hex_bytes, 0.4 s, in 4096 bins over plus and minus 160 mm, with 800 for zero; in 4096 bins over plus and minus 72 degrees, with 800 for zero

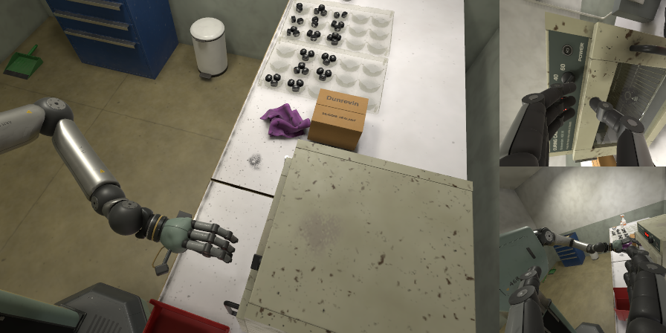R -367 482 -178, 2 7 100, 96 27 -4, 126, tips 0 -75 145, 23 74 147, 0 74 147, -23 74 147. L -66 720 216, 95 18 -27, -19 98 -1, 20, tips 0 20 145, 23 -19 147, 0 -18 146, -23 -18 147. Camera 1084, -2 86 52, 100 2 0

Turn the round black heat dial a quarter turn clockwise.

8007FB8018008008000008008008008008008008008008008008008007F86F68018E9800AFBD51800800800800800800800800800800800800
